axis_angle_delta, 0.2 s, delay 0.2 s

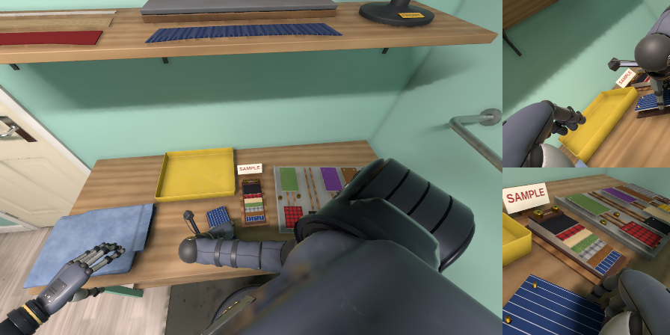R 396 -153 29, 38 -13 -92, -31 -95 1, 50, tips 16 2 124, 16 90 125, 6 45 63, -10 43 56, -22 42 51. L 451 176 190, 18 -46 -87, -30 81 -50, 96, tips 15 12 123, 21 -106 124, 4 -106 125, -13 -107 122, -28 -104 102. Base. Head -42 52. Camera 106 -50 796, 46 -41 -79, -67 -74 0

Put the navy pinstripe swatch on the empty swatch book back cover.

right position: 0.0 0.0 -0.9; rotation: 0.64 -0.30 0.71 0.2; gripper: 3.7; thumb: 0.0 -0.1 0.0; index: 0.0 0.1 0.0; middle: 0.0 0.0 0.0; ring: 0.0 0.0 0.0; little: 0.0 0.0 0.0
left thumb: 0.0 0.0 0.0; index: 0.0 0.0 0.0; middle: 0.0 0.0 0.0; ring: 0.0 0.1 0.0; little: 0.0 0.0 0.0
base: 0.0 0.0 0.0
